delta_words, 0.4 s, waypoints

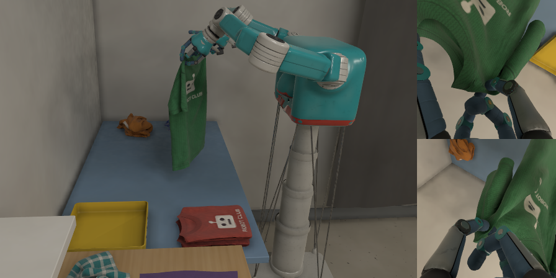R -10 258 1557, -67 71 21, -30 -1 -95, 0, tips 0 -4 120, -17 0 79, 0 10 123, -98 0 106. L -79 259 1370, -67 71 22, 68 70 -22, 0, tips 0 6 122, 99 0 106, 0 -8 122, 17 0 79. Base. Camera 786, 2 38 92, 100 -4 0

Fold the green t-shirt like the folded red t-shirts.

R left 2 down 1 away 1 tipaway 0 close 1t500506496i500500501m500493497r500500500 L left 2 tipaway 0 close 1t500495498i499500500m500509495r500500501 B515496550
